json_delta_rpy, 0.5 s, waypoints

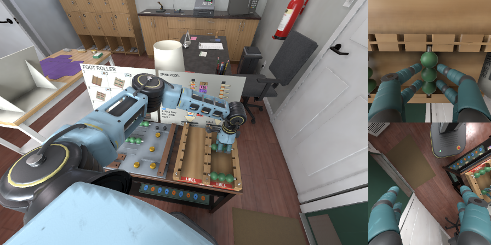R 317 -302 314, 0 0 -100, 16 99 0, 112, tips 19 -66 131, 19 66 131, -19 66 131, -19 -66 131. L 491 71 54, 0 1 -100, 91 41 0, 27, tips 18 21 131, 19 -22 131, -19 -22 131, -19 21 131. Base. Head 33 49. Camera 119 41 603, 55 36 -75, 55 -84 0

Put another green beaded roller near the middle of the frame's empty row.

{"right": {"position": {"x": -0.1, "y": 0.1, "z": 0.1}, "rotation": {"roll": -0.1, "pitch": 0.0, "yaw": 0.5}}, "left": {"position": {"x": -16.5, "y": 80.0, "z": 48.1}, "rotation": {"roll": 0.0, "pitch": 0.1, "yaw": 0.0}, "grip": 0.33, "thumb": {"thumb_x": 0.0, "thumb_y": 5.5, "thumb_z": 0.0}, "index": {"index_x": 0.0, "index_y": -3.8, "index_z": 0.0}, "middle": {"middle_x": 0.0, "middle_y": -3.8, "middle_z": 0.0}, "ring": {"ring_x": 0.0, "ring_y": 5.2, "ring_z": -1.0}}, "base": {"forward": 0.1, "left": -0.2, "turn_left": 0.0}, "head": {"pan": -0.2, "tilt": 0.0}}
